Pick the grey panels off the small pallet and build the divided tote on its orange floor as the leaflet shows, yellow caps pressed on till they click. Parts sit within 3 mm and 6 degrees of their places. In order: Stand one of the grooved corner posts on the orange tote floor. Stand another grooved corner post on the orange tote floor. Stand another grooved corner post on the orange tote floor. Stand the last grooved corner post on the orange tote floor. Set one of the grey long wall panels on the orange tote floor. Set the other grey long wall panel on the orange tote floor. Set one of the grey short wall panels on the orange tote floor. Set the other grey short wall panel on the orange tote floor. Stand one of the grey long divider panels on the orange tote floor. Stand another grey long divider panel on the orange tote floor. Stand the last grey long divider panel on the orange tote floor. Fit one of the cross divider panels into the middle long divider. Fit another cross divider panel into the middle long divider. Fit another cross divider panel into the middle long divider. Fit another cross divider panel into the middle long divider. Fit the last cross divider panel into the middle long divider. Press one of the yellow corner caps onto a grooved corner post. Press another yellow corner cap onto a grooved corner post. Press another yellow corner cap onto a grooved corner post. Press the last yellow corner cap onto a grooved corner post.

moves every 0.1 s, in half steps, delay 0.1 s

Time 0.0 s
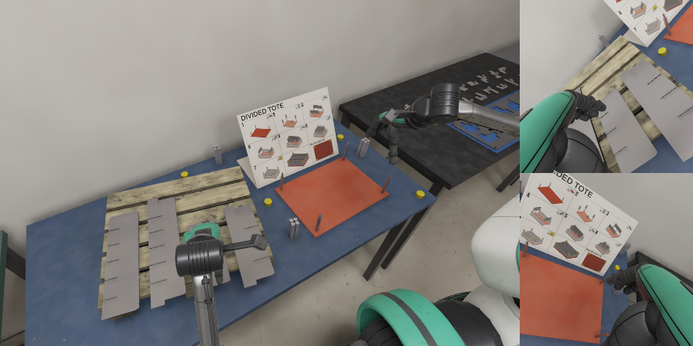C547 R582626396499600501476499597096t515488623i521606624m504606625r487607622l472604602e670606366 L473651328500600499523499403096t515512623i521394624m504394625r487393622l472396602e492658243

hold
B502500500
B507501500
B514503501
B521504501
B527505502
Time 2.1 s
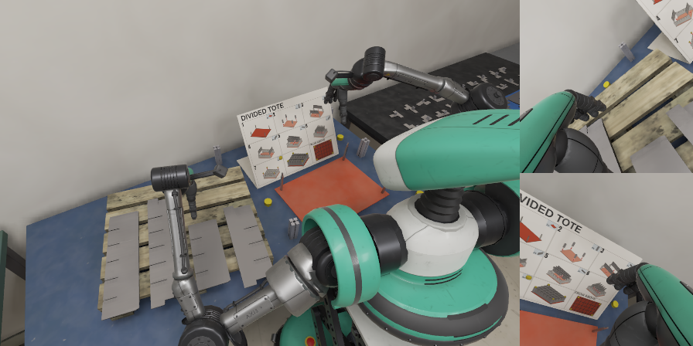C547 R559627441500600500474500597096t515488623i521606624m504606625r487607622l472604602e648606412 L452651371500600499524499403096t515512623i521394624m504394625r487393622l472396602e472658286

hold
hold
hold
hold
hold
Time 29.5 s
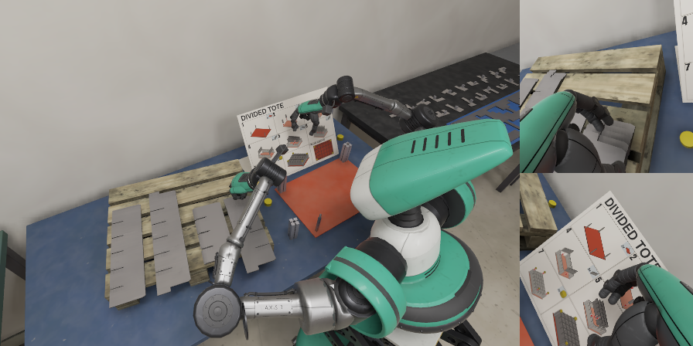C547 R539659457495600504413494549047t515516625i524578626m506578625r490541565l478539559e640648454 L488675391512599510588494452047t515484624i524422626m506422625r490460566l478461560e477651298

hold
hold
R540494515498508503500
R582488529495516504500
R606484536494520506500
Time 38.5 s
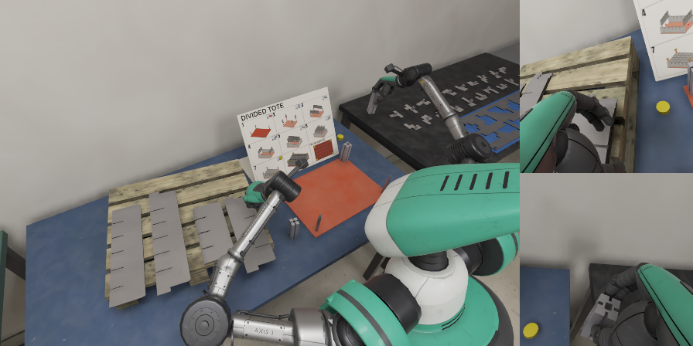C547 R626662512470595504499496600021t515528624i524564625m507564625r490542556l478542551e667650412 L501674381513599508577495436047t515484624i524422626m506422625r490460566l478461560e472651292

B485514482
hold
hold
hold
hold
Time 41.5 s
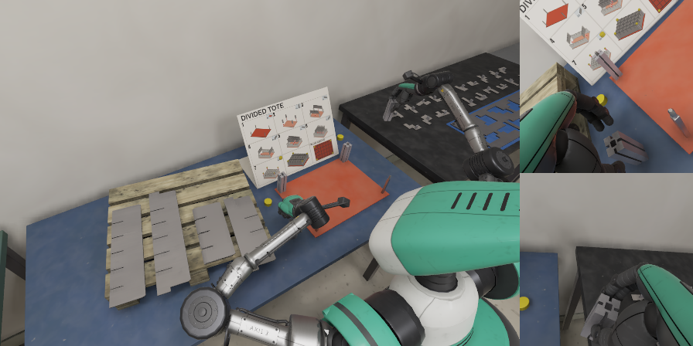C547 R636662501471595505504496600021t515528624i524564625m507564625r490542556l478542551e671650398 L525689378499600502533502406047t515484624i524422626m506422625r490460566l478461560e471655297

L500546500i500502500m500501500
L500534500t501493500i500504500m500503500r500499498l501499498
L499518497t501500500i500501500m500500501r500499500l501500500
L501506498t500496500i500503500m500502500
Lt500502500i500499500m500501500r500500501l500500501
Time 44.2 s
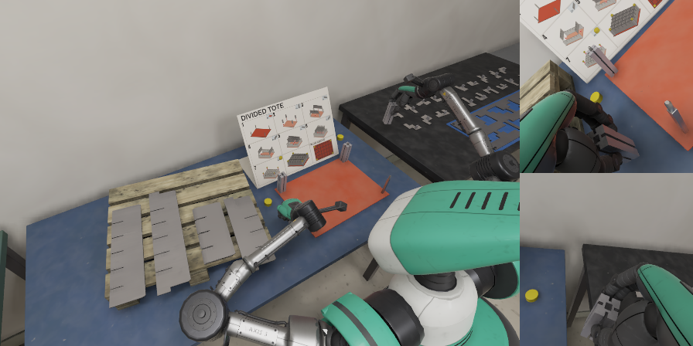C547 R634663494471596504499496600021t515528624i524564625m507564625r490542556l478542551e679652395 L524690378499600502532502405022t515473624i524437626m507436625r490459558l479460553e471655296

R478498396499476502500 L506398501500498500500e511456522
R477498398499476502500 L516408504500494500500
R478498396499476502500 L539430508500488500500
R478498396497478501500 L560452511500482500500
R478496396497478501500 L576480515498476499500
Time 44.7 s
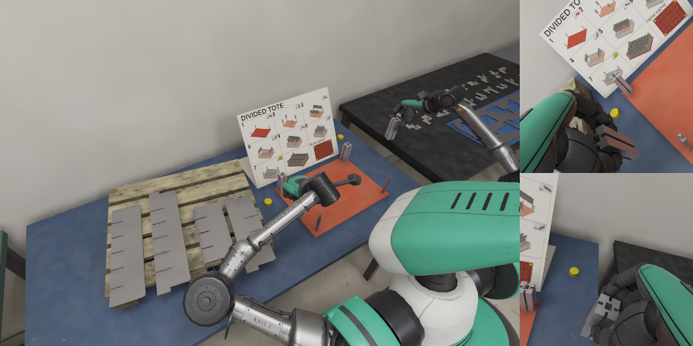C547 R628662467470595499480495598021t515528624i524564625m507564625r490542556l478542551e694655382 L529665379500600503536502407022t515473624i524437626m507436625r490458556l478459551e475644303

R477496398499476502500 L583502516500474500500e557450579
R477496398499476502500 L568524513499478502500e548454554
R478498396499478502500 L544534508499486502500e530474533
R477500401498478499500 L519526503500492500500e514494517
R479502410500480500500 L504510500
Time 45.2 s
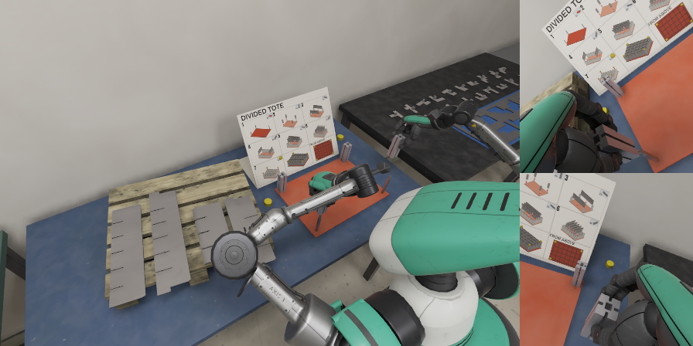C547 R623663441471595493462495592021t515528624i524564625m507564625r490542556l478542551e703656370 L546667382499600501553502415022t515473624i524437626m507436625r490458556l478459551e487634320

R485520432497484501500
R490530456497490501500 L501498498
R496524479
R498510492500498500500
R499500497
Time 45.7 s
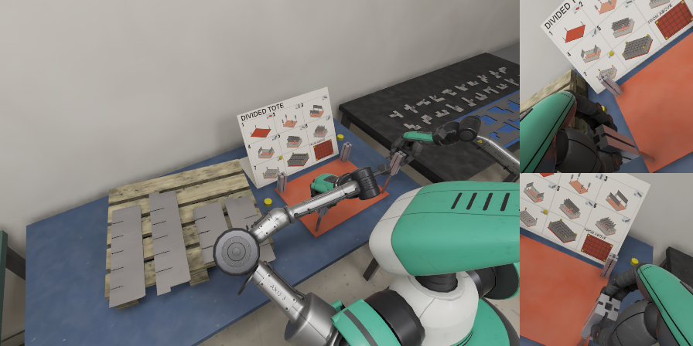C547 R619667425472595489451495587021t516528624i524564625m507564625r490542556l478542551e707657362 L547668382499600502554502416022t515473624i524437626m507436625r490458556l478459551e487634321

hold
hold
hold
R502498501
R503498499
hold
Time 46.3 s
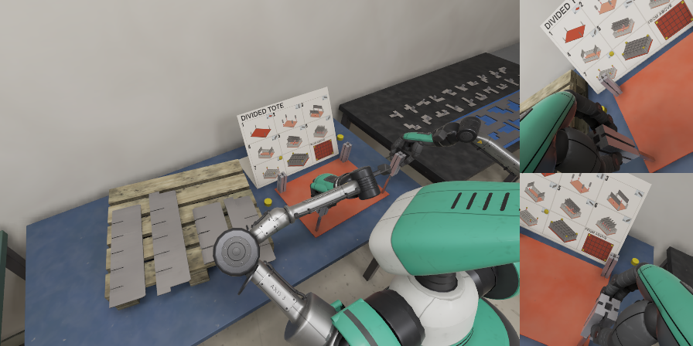C547 R619668425472595489451495587021t516528624i524564625m507564625r490542556l478542551e707657362 L547668382499600502554502416022t515473624i524437626m507436625r490458556l478459551e487634321

hold
hold
R500508500 L498508503497498496500
R500518500 L497516505497494494500
R500524500 L495520504
R500520500 L499518502499498497500
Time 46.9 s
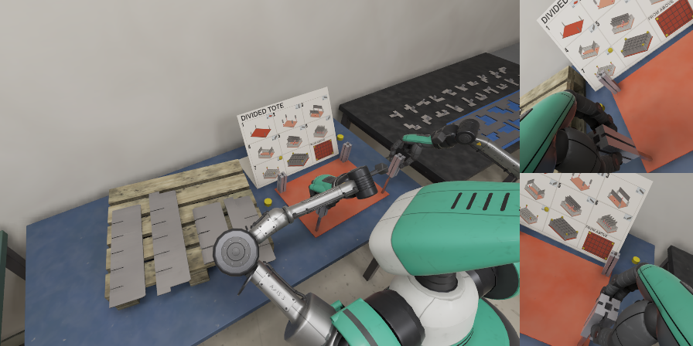C547 R619670425472595489451496587021t516528624i524564625m507564625r490542556l478542551e707657361 L546671383501600500556499417022t515473624i524437626m507436625r490458556l478459551e487635321

R501520498 L500520500
R501522498 L501522498
R500524500e504508493 L501524498
R500524500 L500524500
R500516500 L500516500
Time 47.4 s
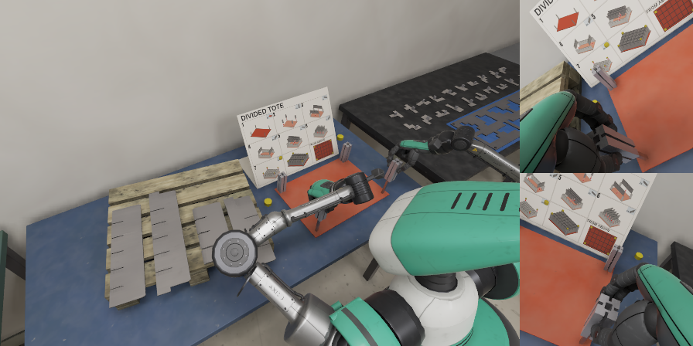C547 R619676425472595489451495587021t516528624i524564625m507564625r490542556l478542551e708658359 L546677383502600500556499417022t515473624i524437626m507436625r490458556l478459551e486638321

hold
hold
hold
R501520498 L498520499
R501542498 L498542499
R500554500 L500556500e493520501
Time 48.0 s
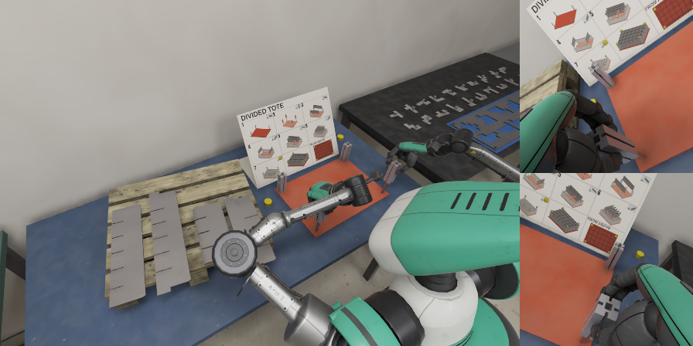C547 R619679425472595489451495587021t516528624i524564625m507564625r490542556l478542551e709658358 L546679383502600500556499417022t515473624i524437626m507436625r490458556l478459551e486640322

R500554500 L500554500501500498500e496518500
R501552498501500498500 L501550498
R501548498 L499546497
R500536500 L498536499
R500524500 L500524500
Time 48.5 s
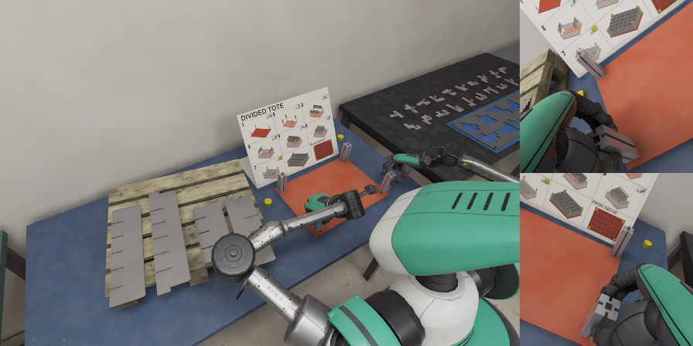C547 R619693425473596489451495587021t516528624i524564625m507564625r490542556l478542551e710657355 L546693383502600500556499417022t515473624i524437626m507436625r490458556l478459551e484646322

R501510498 L501510498
L501502498
hold
hold
Rt501506499i499497499m500497499 Lt501494499i499504499m500502499
Rt499500500i500500501m500499500 Lt500499500i500500501m500500501
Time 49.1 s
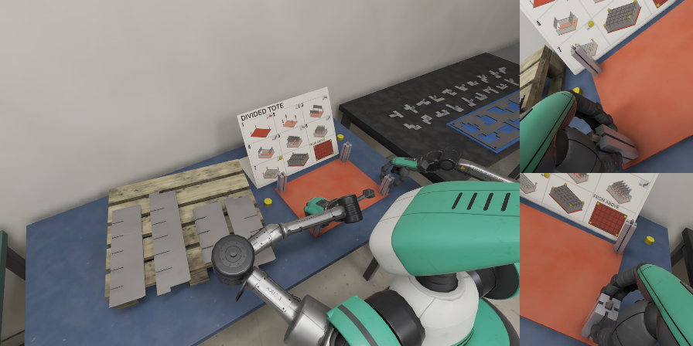C547 R619696425473596490451495587023t516527624i524565626m507565625r490542556l478542551e710657355 L546697383502600500556499417023t515474625i524436626m507436625r490458556l478459551e484647322

Rt500499500i500501500m500501500 Lt500501500i500499500m500499500
Rt500498500i500501500m500502500 L500502500t500501500i500498500m500498500
Rt500498500i500502500m500502500 Lt500502499i500498499m500498499
Rt500497500i500503500m500503500 Lt500503500i500497500m500497500
Rt500496500i500506500m500505500r500499502l500499501 Lt500506500i500492499m500494500r500500503l500500502
Rr500498506l501498505 Lt500503500r500501503l500501503
Rl500499504 Lt500501500i500496500r500502507l501502506
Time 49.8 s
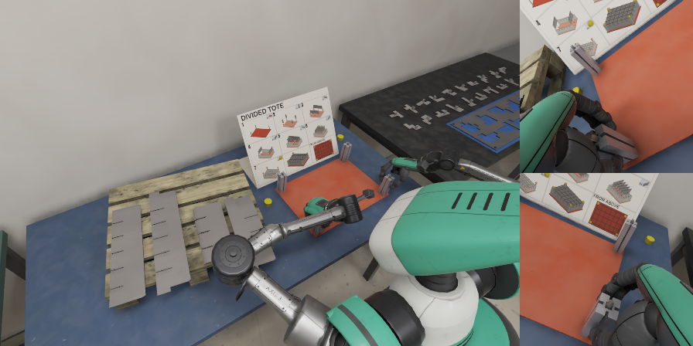C547 R619696425473596489451495587031t515523624i524569626m507569625r490542557l478541551e710657355 L546697383502600500556499417032t515478624i524431626m507431625r490458557l478459551e484647322

Rl500499502 Lt500499500r500501505
R500484500t500496500i500504500m500505500r500500502l500500502 L500482500t500504500i500495500m500494500l500500503
R500456500t500494500i500506500m500506500r500500502e500510504 L500454500t500505500r500500502l500500502
R500432500r500500502 L500432500r500500502l500500502
R500424500r500500502l501500502 L501426498r500500502e504464493
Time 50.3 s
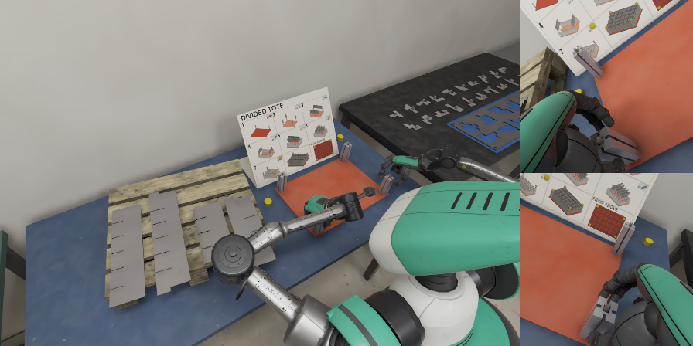C547 R619693425473596490451495587042t515518624i524575626m507575625r490540563l478540557e710658355 L546693383502600500556499417044t515482624i524424626m507424625r490460564l478460558e484646322

R500424500r500500502 L500424500e507464495
R501424498 L500424500e506466494
R501440498l500500501 L500442500e506474497
R498470499 L501470498
hold
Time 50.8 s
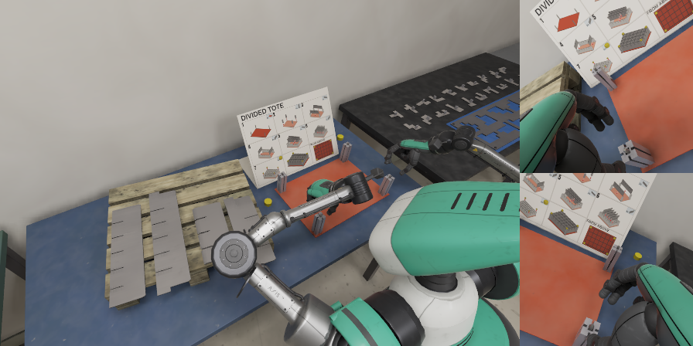C547 R619674425473596490451495587047t515516624i524578626m507577625r490540566l479540559e708658360 L546675383503600500556499417047t515484624i524422625m507422625r490460565l479461559e486638321

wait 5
L500500500
hold
hold
L500500500 B501502502
B506509507
B512518515
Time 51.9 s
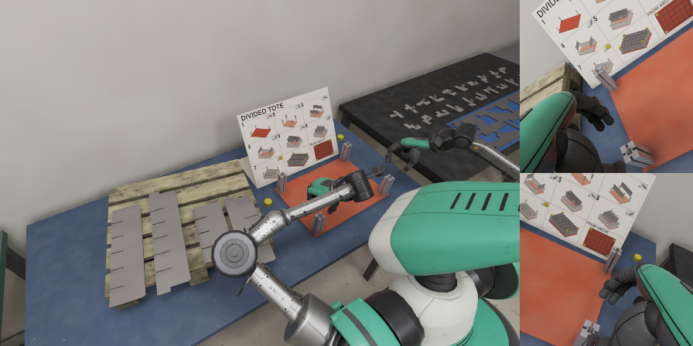C547 R619674425473596490451495587047t515516624i524578626m507577625r490540566l478540559e707658360 L546674383503600500556499417047t515484624i524422625m507422625r490460565l479461559e486637320

B518528523
B523537530
B528545536
B531551541
R498498499 B534555546
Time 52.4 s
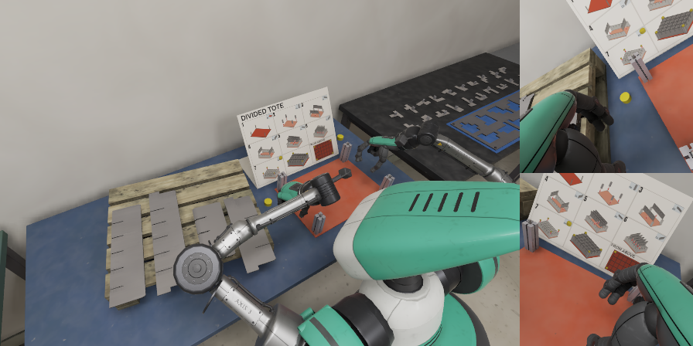C547 R588674427473596487443495582047t515516624i524578626m507577625r490540566l478540559e682658370 L519674379502600500563499423047t515484624i524422625m507422625r490460565l479461559e465637311

B536558548
B536560549
B536560548
B534556546
B532551542
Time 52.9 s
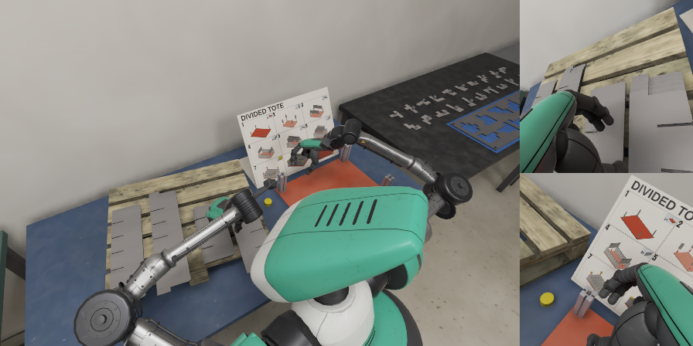C547 R529674422476596483430496571047t515516624i524578626m507577625r490540566l478540559e632658382 L469674363503600501576498434047t515484624i524422625m507422625r490460565l479461559e427637287

B528545537
B524538531
B518529524
B513520516
B506510508
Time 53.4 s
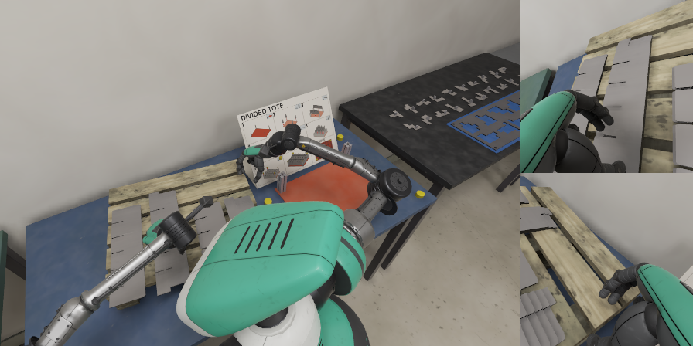C547 R486673412479596480422496562047t515516624i524578626m507577625r490540566l478540559e594658385 L434674346503600501583498444047t515484624i524422625m507422625r490460565l479461559e403637266

hold
hold
hold
hold
hold
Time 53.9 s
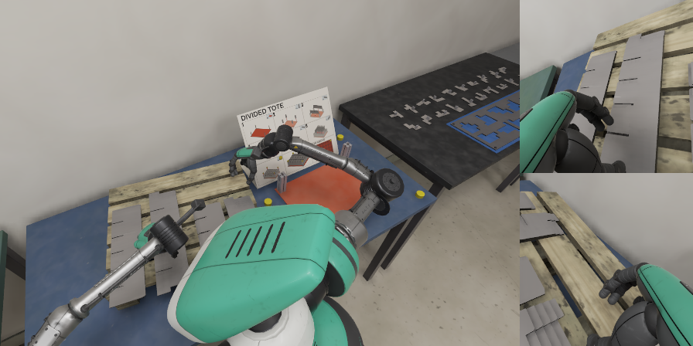C547 R483673411479596480421495561047t515516624i524578626m507577625r490540566l478540559e589658385 L432674344502600501584499445047t515484624i524422625m507422625r490460565l479461559e400637263

hold
hold
Li500499500
Lt500505501i499493501m499497501r500500503l500501501
Lt500515501i498484501m499488501r499501520l501503511
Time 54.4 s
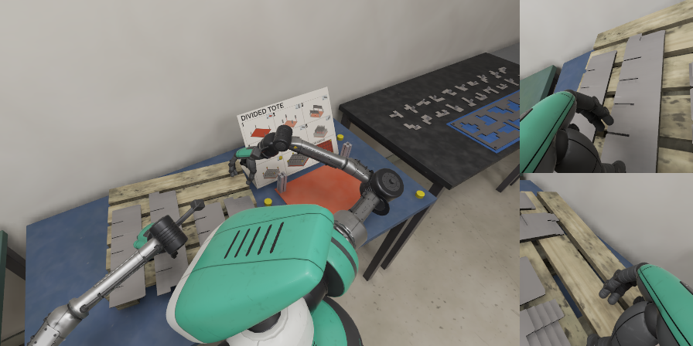C547 R483673411479596480421495561047t515516624i524578626m507577625r490540566l478540559e589658385 L431674344502600501584499445047t515484624i524422625m507422625r490460565l479461559e400637263

Lt500522500i498481500m498479501r497480547l500495533
Lt500522498i498483499m498478500r496446551l496465546
Lm498484498r498441531l492436529
Li499493498r500458507l493449509
Lm500497499r501481498l498472495
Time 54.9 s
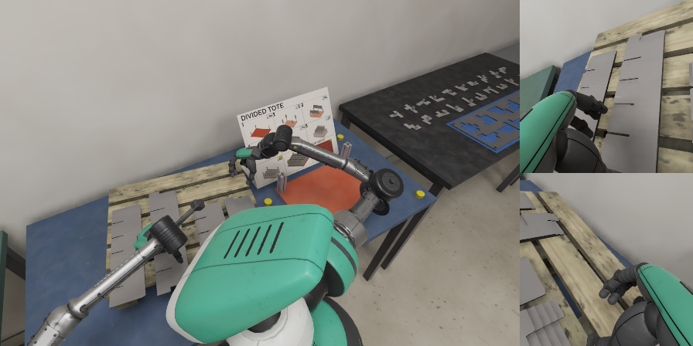C547 R483673411479596480421495561047t515516624i524578626m507577625r490540566l478540559e589658385 L431674344502600501584499445096t515510624i521398625m504397626r487413624l475426609e400637263

Lr500491498l500490496
Lr500496499l500494497
hold
hold
hold
R493500496t500501500i500499500m499499500 L497500496499500497500t500498501i500502501m500501500r500501500
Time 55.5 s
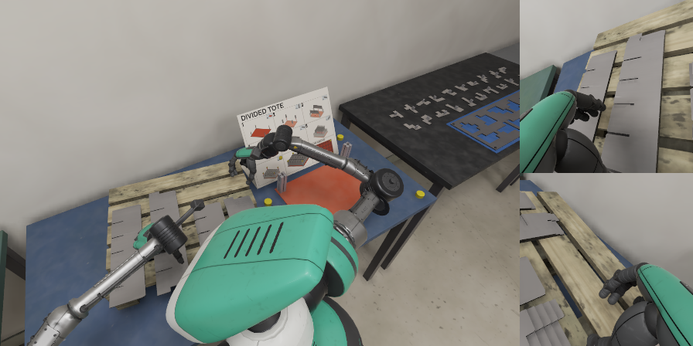C547 R483673411479596480421495561047t515516624i524578626m507577625r490540566l478540559e589658385 L431674344502600501584499445096t515512623i521394624m504394625r487393622l472396602e400637263

R458498486502508497500t500506500i500493500m499494500 L485498485499494486500t500489501i500511501m500507500r500506500l501504502
R416496474502514492500t500512500i500488500m500488500 L472498473498488474500t500484501i500516501m500512500r500512500l501509504
R393494466504518489500t500512500i500487500m500488500 L461498467497486469500t500487501i500512500m500513500r500512500
R389494466504520489500t500511500i500494500m500493500 L459500466496486466500i500510500m500513501r500512500l500504502
R391492465503520490500t500503500i500495500m500495500 L462498465496486466500i500512500m500512500r500512500l500506503
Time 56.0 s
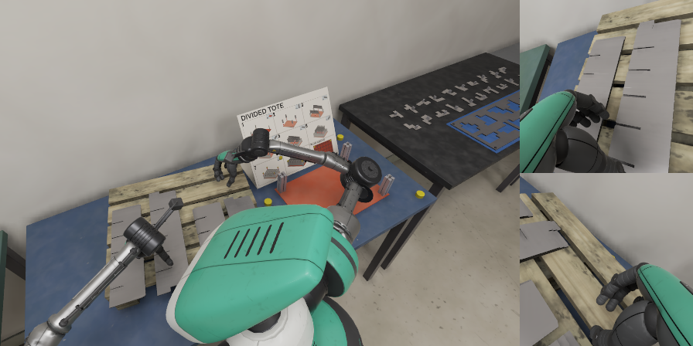C547 R466673406483597483427499569023t515527624i524565626m506565625r490540566l478540559e576656396 L426674339520598501586482452072t515496627i521410625m504407625r487407622l473404606e398641256

R393494466503520490500t500503500e365480546 L463496464496486466500t500499498i500512500m500512500r500512500l500511503
R393494466505518491500t500502499i499496499m500498499 L463498464496486466500t500493499i500512500m500512500r500512500l500515502
R393494466505518491500t500508498i499495498m500496498r500500498l501500498 L463498464496486466500t500490500i500512500m500512500r500512500l500513500
R391494465503518490500t499500500i500499500m500499500r500500501l501500500 L463500464496486466500t500489500i500505500m500511500r500511500l500510500e501518453
R393494466503520490500t500503500i500499500m500498500r501500500 L463500464496486466500t500489500i500504500m500505500r500505500l500505500e504514456
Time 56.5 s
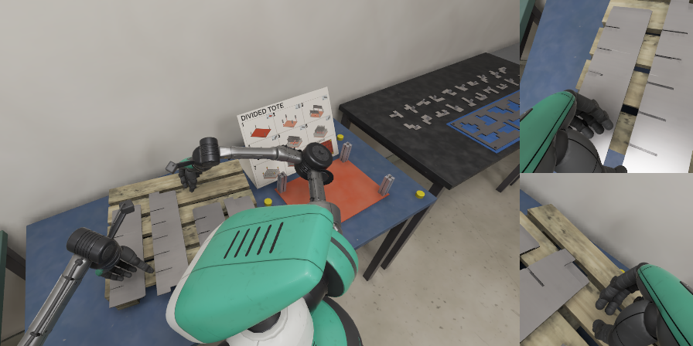C547 R438671398489599488440503580010t515535623i523559624m506560624r490540565l479540558e541652407 L418673329549587503582455464044t515488625i521430625m504427625r487426622l472422609e396648243

R393494466505520491500t501506498i500497499m500497499r500500497l500500498 L463500464496486466500t500489500m500503500r500504500l500505500
R393494466506518490500t500499500i500502500m500501500r500500501l500500501 L463500464496486466500t500499500i500503500r500502500l500504500
R392494468506518490500i500503501 L463500464495486468500t500496499i500504499m500503499
R392494468505518491500t499495502m500503501r500500502 L465500465495486468500t500496500i501500500m500501500
R395496467504518493500 L465500465496486466500t500495499i500501500
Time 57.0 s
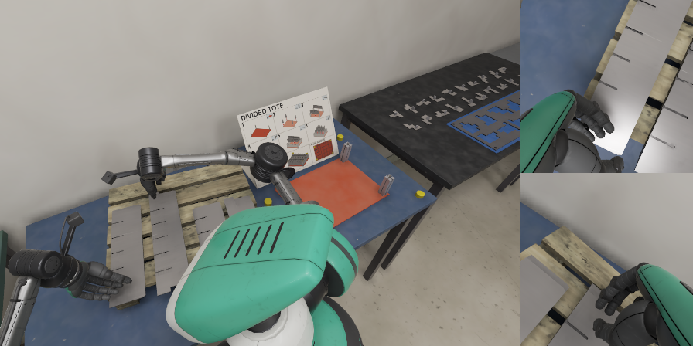C547 R411670390497600492455505589012t515534624i523561625m506560625r490540566l479539560e506645399 L409673320572568508568431475029t515478624i521434625m504433625r488432622l472429609e397652232

R403500469504516493500 L466500463496486466500t500499500i500498500
R421512477503514495500 L466500463496488466500t500499500
R442526484502510497500 L466502463496488466500
R465540492501506498500 L467502465496486466500
R483546497 L468500466497486469500
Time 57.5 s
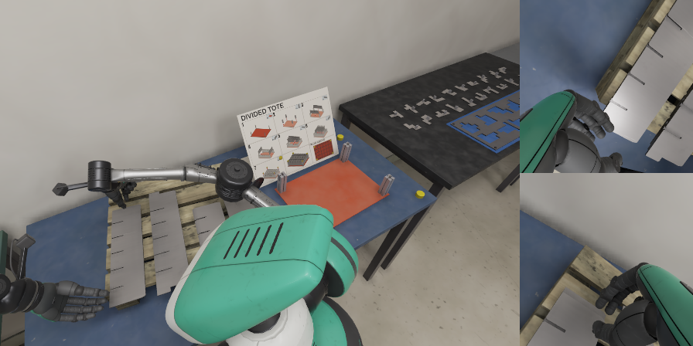C547 R390673384502600494467506594014t515532625i523561626m506561625r490540566l479539560e481642378 L401672311589544516546412485027t515474624i521432625m504432625r488432622l472429609e398657225

R495532502 L480500478497492480500
hold
hold
hold
R495520513
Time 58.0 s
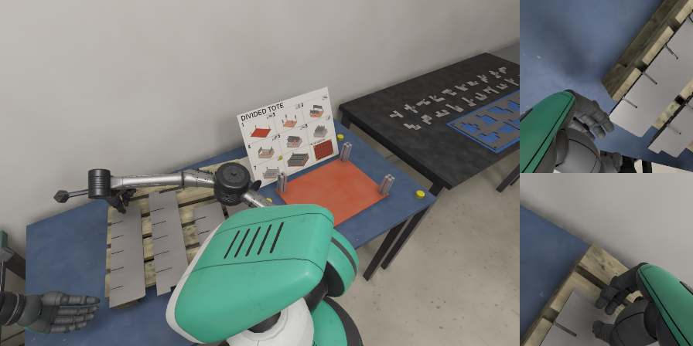C547 R389679384502600494467506594014t515532625i523561626m506561625r490540566l479539560e480644377 L398672307592533520536407488027t515474624i521432625m504432625r488432622l472429609e399658223

R491538525
R493536521
R498518508
R500508500
R500508500501500498500
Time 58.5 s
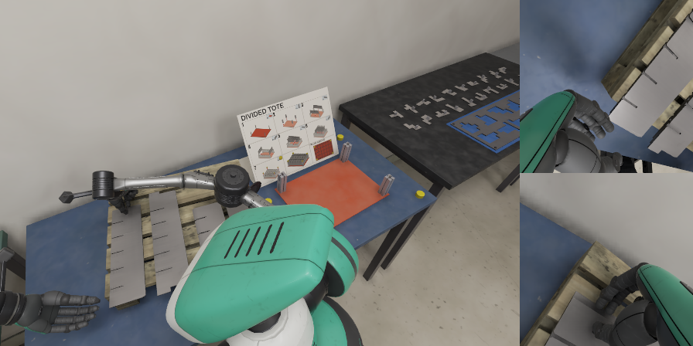C547 R387684387502600494467506594014t515532625i523561626m506561625r490540566l479539560e479647378 L398672307592533520536408488027t515474624i521432625m504432625r488432622l472429609e399658223

hold
hold
R504506489t501500500 L496504491498494487500
R509504475 L493510480496488475500
R514504458 L489518475497486469500
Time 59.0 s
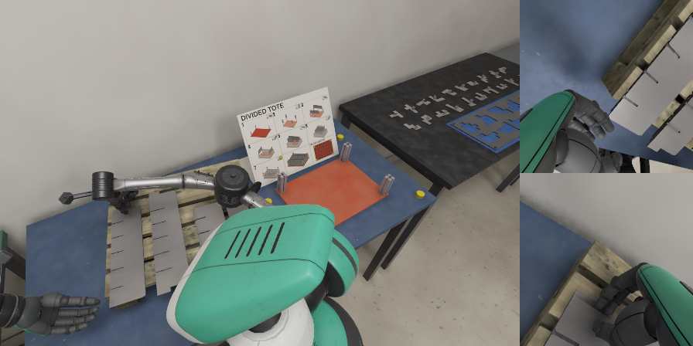C547 R388684386502600494467506594010t515536624i523561626m506561625r490540566l479539560e479647377 L397672306593528522531406490027t515474624i521432625m504432625r488432622l472429609e399659222

R520504443 L490520476498488471500
R522504435t500496501 L495522481497490473500
R522504435t500495501 L498526487496490475500
R522504435t500494501 L498534495498492478500e508506486
R522504435 L502542501498492483500
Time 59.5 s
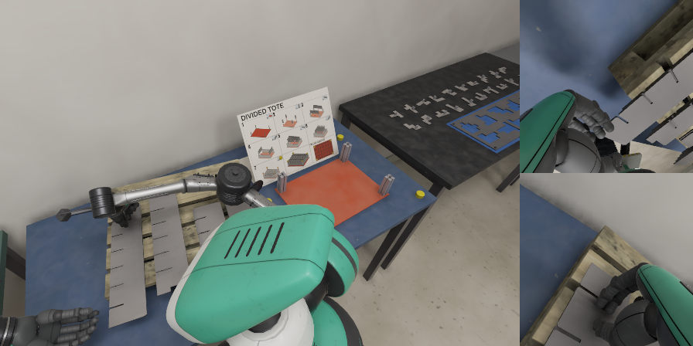C547 R393684372502600495467506594011t515535624i524562626m506562625r490540566l479539560e481647379 L396677302595506532508400494027t515474624i521432625m504432625r488432622l472429609e401662218

R522504435498500499500t499494501e497490494 L508552511499496490500
R522504435i500499499e498482492 L511558517
R522504435e498472487 L507538516
R522504435t500498500e497472485 L503514506
R523504433t500504499i500498499m500498499r500500499l500500499e497466480 L500500500500498500500
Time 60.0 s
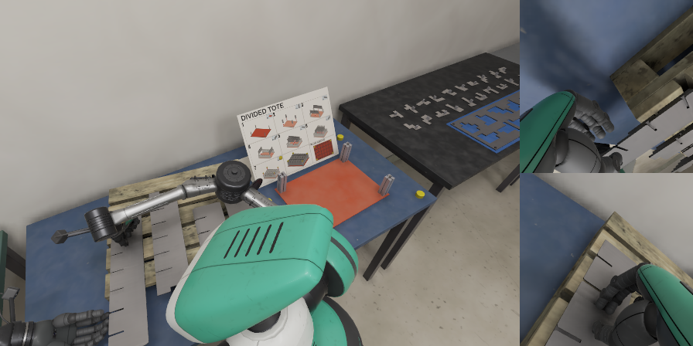C547 R398684356502600494467506594014t515532624i523561625m506562625r490540566l479539560e480643378 L397688305594500534502400495027t515474624i521432625m504432625r488432622l472429609e401665218

R522504439t501509498i500496499m500496499r500500497l500500497e495476481
R515504460t501511497i499495499m500495498e496484486
R507502483r500500497l501500497e498494495
Rt500503499r500500497e498502499
Rt499491503i501506502m500504502r500500502l500500502
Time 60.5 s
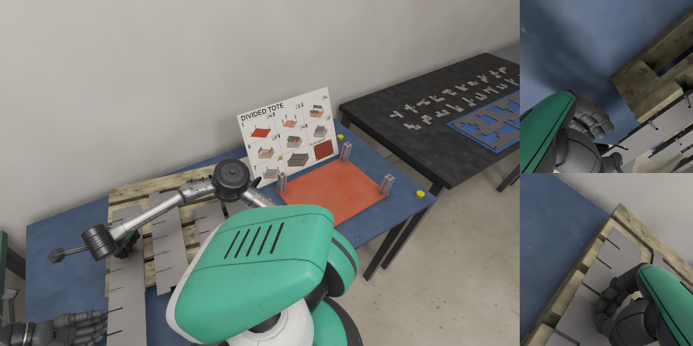C547 R402685346502600494467506594000t516542621i523555623m506558623r490540563l479539556e480637374 L397689305594500535502400495027t515474624i521432625m504432625r488432622l472429609e402665217

Ri501507502r500500502l500500502
Rt499492503i502508503m500503502r500500502
Rt499493502i501502501r500500502l500500502
Rt499494502i500499500 L509500505t500496500i500504500m500504500r500504500l500505500
Rt500495501 L528500511500502500500
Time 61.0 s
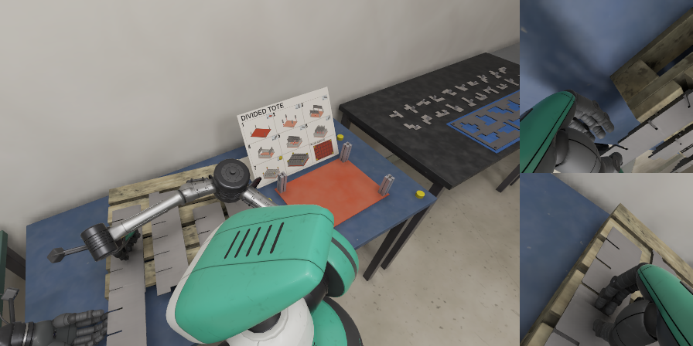C547 R402684346502600494467507594012t515534624i524562626m506561626r490540565l479539559e479638374 L397688305594500535502400495026t515474624i521432625m504433625r488432622l472429609e401665217

Rt500495501 L541500516t499500500i500499500m500501500l500503500
R501504498t500495501 L545500518500502500500t500496499i500501500m500501499
Rt500495501 L536500513t500499500m500501500
Lt500498500i500501500m500501500
Rt500495501 Lt501494499i500503500m500502500
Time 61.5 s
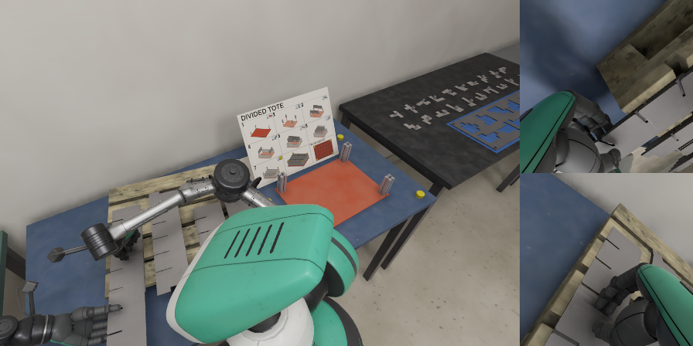C547 R402684346502600493467507594013t515533624i524561626m506561626r490540566l479539560e479638374 L407689308594500533502400495019t515469624i521436625m504436625r488436622l472434609e402666216

Lt500501500i500501500m499500500
Rt500495501 Lt500498500i500504500m500505500r500505500l500506500
Lt499499501i500504500
Li500504500m500505500r500505500l500506500
Lt500497500i500504500m500505500r500505500l500506500
